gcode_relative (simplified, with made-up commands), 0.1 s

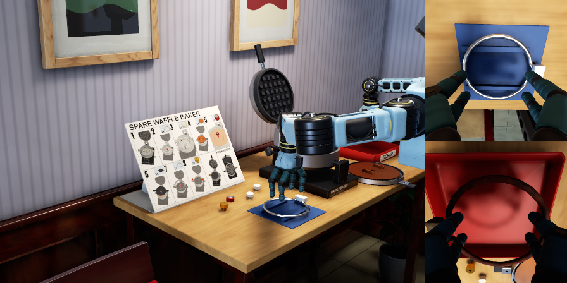R 516 -462 88, 0 0 -100, -100 1 0, 94, tips 18 -56 132, 19 55 132, -19 54 132, -19 -55 131. L 379 290 76, 0 0 -100, 0 -100 0, 82, tips 19 49 131, 19 -49 131, -19 -49 131, -19 49 131. Base. Camera -495 1502 664, 68 -68 -28, -71 -71 1

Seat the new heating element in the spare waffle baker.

T1 G91 G1 X0.1 Y1.2 Z0.6 A0.0 B0.0 C0.0 S111.7
T1 M100 (thumb) 0.0 -0.9 -1.0
T1 M100 (middle) 0.0 1.1 -1.0
T2 G91 G1 X0.0 Y0.0 Z0.0 A0.0 B0.0 C0.0 S82.5
